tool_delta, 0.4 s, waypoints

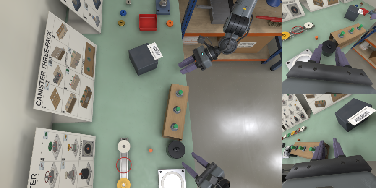R 211 829 409, -79 56 -25, -10 29 95, 29. L 211 818 5, -55 57 61, 74 0 67, 44. Base. Camera 954, 2 95 32, 100 -3 0

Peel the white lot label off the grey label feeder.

R514607490506519543497 L500500500 B500500500
